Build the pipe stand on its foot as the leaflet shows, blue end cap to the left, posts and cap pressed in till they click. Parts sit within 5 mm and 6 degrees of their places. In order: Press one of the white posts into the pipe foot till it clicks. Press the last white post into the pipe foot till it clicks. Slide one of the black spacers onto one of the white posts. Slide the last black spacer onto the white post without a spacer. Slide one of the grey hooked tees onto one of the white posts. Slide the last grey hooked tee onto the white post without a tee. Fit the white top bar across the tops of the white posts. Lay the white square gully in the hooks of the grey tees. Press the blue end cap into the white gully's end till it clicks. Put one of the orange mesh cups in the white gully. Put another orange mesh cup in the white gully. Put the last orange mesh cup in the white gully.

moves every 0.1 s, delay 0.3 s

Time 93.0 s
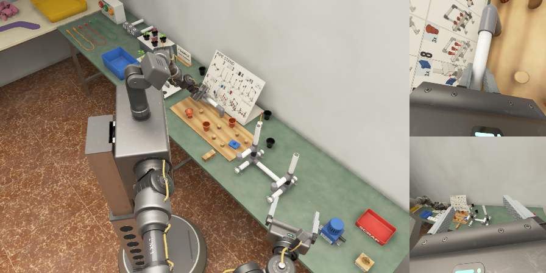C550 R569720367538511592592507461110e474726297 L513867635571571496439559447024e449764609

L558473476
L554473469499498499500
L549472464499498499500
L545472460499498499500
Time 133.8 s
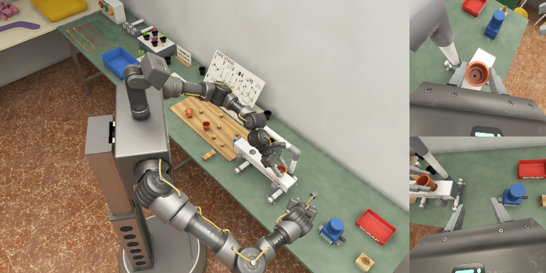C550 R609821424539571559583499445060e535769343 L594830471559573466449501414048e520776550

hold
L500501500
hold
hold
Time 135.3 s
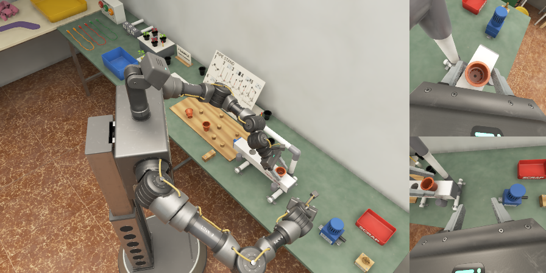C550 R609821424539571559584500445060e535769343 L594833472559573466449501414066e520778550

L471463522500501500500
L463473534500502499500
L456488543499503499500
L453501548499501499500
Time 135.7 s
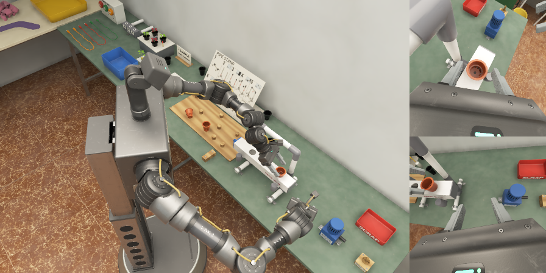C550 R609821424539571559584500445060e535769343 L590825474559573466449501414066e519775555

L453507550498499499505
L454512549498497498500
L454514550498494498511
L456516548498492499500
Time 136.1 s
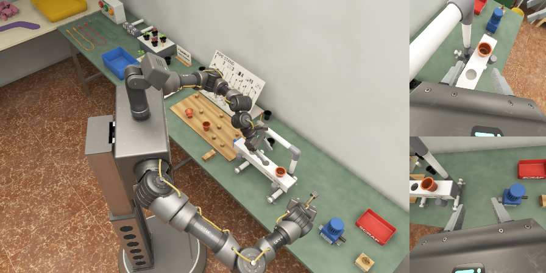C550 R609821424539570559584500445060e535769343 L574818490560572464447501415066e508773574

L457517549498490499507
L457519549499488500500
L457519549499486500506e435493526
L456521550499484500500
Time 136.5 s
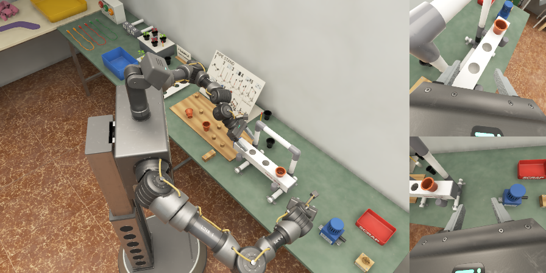C550 R609821424539571559584500445060e535769343 L556824511564569467454500411077e484776593

L457521551499482501500
L457522551500480502500
L457522551500480502500
L458523550500480502500
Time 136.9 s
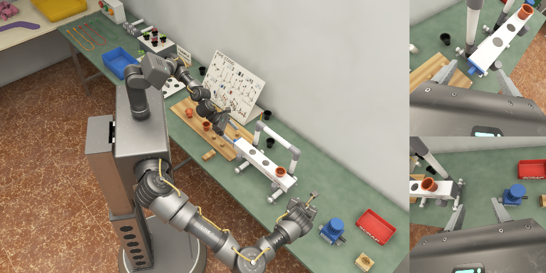C550 R609821424539571559584500445060e535769343 L538831531569569478471498404090e458774604

L459524550501480502503
L458526550501480502500
L458527550501482501500
L462527547501485501500
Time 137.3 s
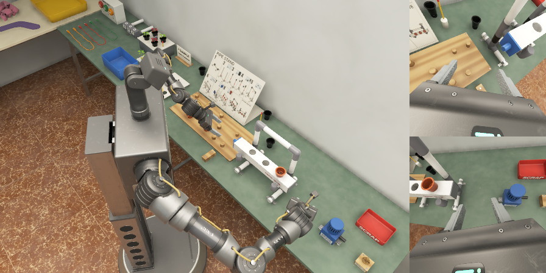C550 R609821424539570559584499445060e535769343 L521840552570571497498498400090e438768608

L466528543501488501500
L477526532
L487523522500497500500
L497518511
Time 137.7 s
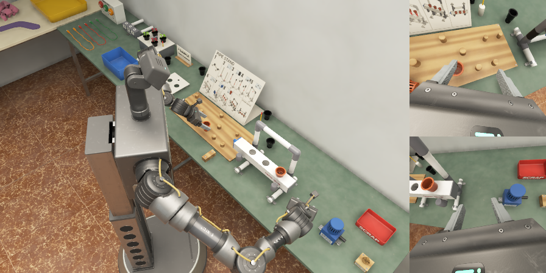C550 R609821424539570559584499445060e535769343 L502852574566573516525499403090e428764609

L502513504
L503507501
hold
hold
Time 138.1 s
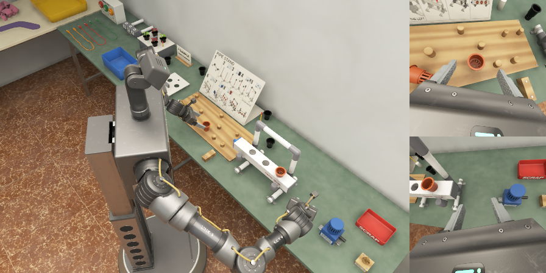C550 R609821424539571559584499445060e535769343 L497860582566573519529499404093e427765608

hold
L506505502501500500475
L512512504
L516517506500500501500e511512497
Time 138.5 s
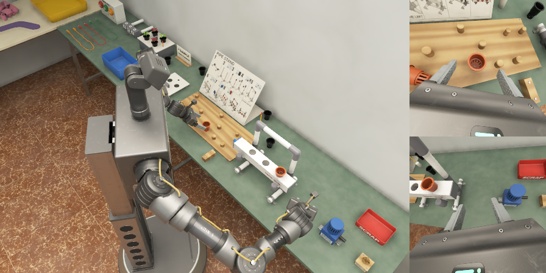C550 R609821424539571559584499445060e535769343 L498862583566573519529499404093e427767608

L517518507
L516516506
L511513504
L506507502
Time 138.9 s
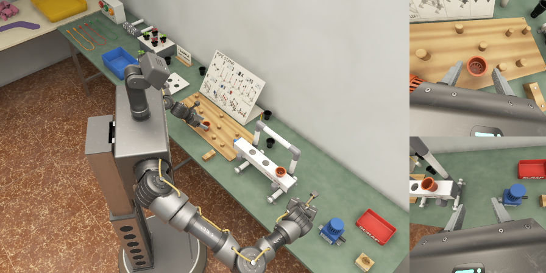C550 R609821424539571559584499445060e535769343 L503867585565573520529500404068e429770607

hold
hold
L500500500501500500478
hold
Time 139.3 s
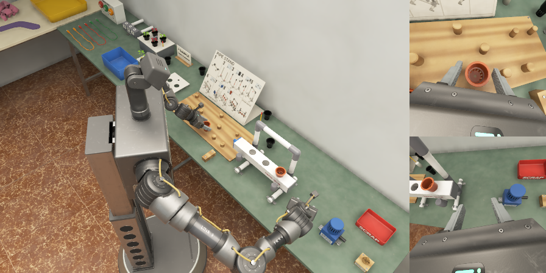C550 R609821424539571559584499445060e535769343 L507872586565573519529500404068e432774605

L499500500
hold
hold
hold
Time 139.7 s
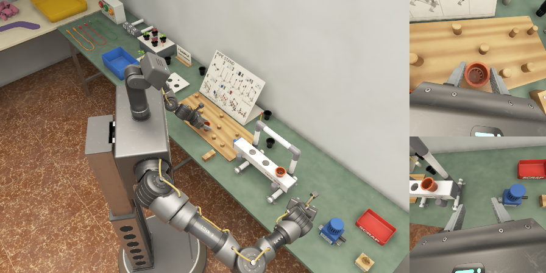C550 R609821424539571559583499445060e535769343 L507872586565573520529501404050e432774605

L501487500500500500497
L502473497
L507459489499502500500
L512453479499506499500
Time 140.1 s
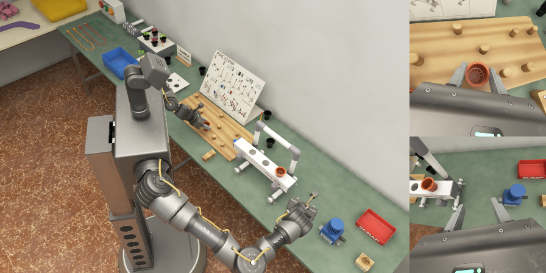C550 R609821424539571559583499445060e535769343 L507872586565573520529501404048e432774605

L520450468499512498500
L525453459499518498500
L529457454499523497500
L530461452498526497500
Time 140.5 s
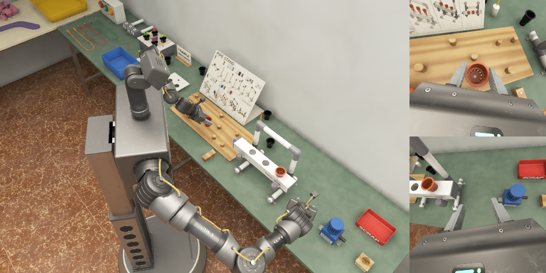C550 R609821424539571559584499445060e535769343 L510855580566573516524500403048e432765609

L531466450498528497500
L533468449499528497500
L534471448500527497500
L535472448500525498500
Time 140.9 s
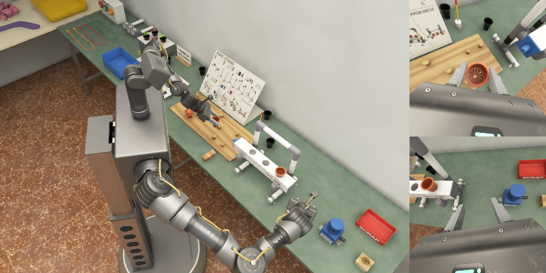C550 R609821424539571559583499445060e535769343 L522838562571570493492498400048e435758611

L536475447500522499500e548519491
L538478448501518500500
L539481449501511501500
L540483450502504502500
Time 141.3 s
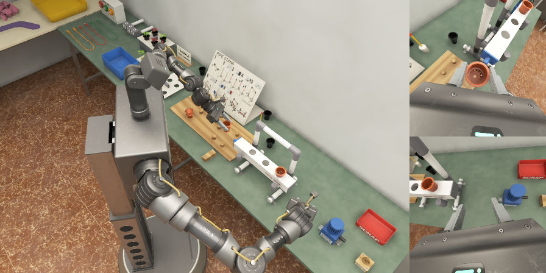C550 R609821424539571559583499445060e535769343 L537825538565568465454499411048e451764609

L541486452502499502500
L542489452502498502500
L543493452502498503500
L544496452503498503500
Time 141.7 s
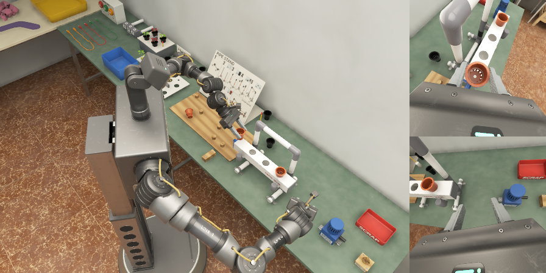C550 R609821425539571559583499445060e535769343 L552819520560569461445500416048e471771602

L542501456
L538506461501499501500
L528512472
L517515482
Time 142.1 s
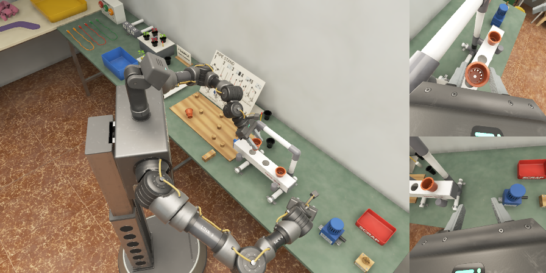C550 R609821424539571559583499445060e535769343 L569816500559573464448501415048e499773583

L507516493
L502514498
L500508501
hold
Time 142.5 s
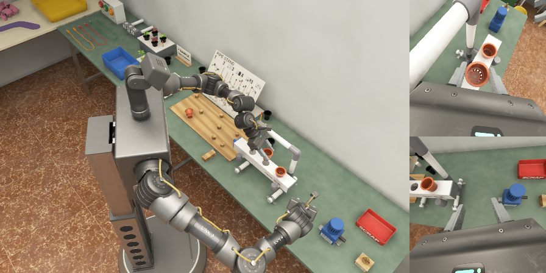C550 R609821424539571559583500445060e535769343 L580821489558573465448501415048e510776569

hold
hold
L499505501501500500500
L499511501502500500500
L499514500
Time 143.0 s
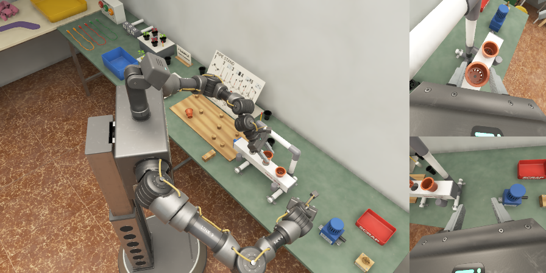C550 R609821424539571559584499445060e535769343 L580824489559573465448501415048e509779569

L500513499
L500512500
L499511500
L499510500
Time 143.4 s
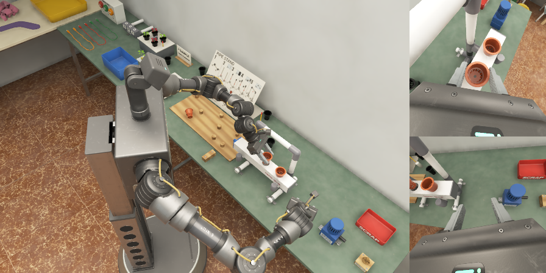C550 R609821424539571559583499445060e535769343 L580827489559574466448502415048e509780568

L500508500
L500505500
hold
hold
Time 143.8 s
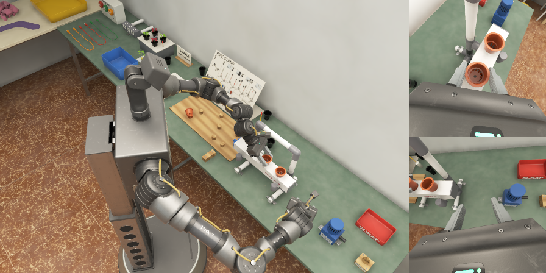C550 R609821424539571559584499445060e535769343 L580832489559574466448502415048e507783568

hold
hold
hold
L499501500
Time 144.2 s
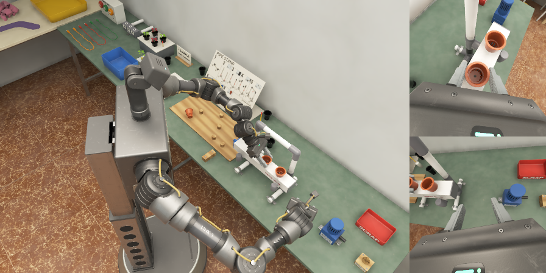C550 R609821424539571559583499445060e535769343 L580833489559574466448502415048e507783568

hold
hold
L500501500500500500518
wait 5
L497493502
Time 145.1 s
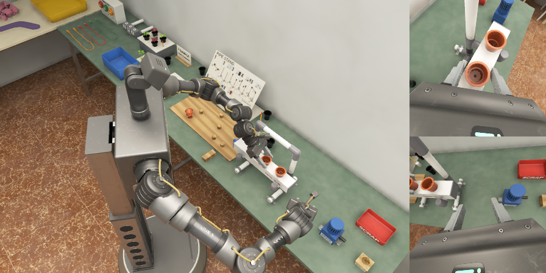C550 R609821424539571559584499445060e535769343 L580834489559574466448502414066e506784568

L493482505
L485470510
L477462515500500501500
R499499500 L467466525498497503500
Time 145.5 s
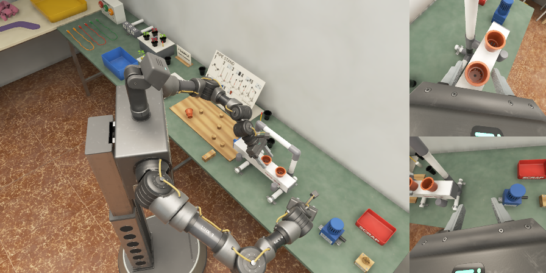C550 R609821424539571559584500445060e535769343 L579832489559574466448502415066e506783568

L459479536495493506500
L454496543492489510500e467485541
L452506548490486513500
L453513549489485515500
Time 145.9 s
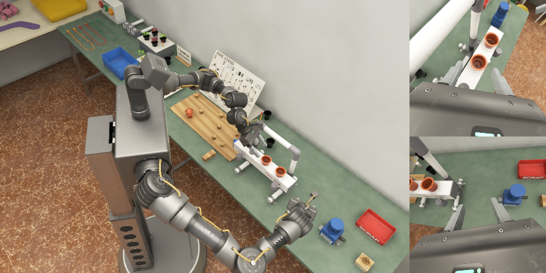C550 R609821424539570559584500445060e535769343 L569819497558574467451500413066e505776576

L454516549488484516500
L457517547488483516504
L459516546488482517500
L461516544489481517506
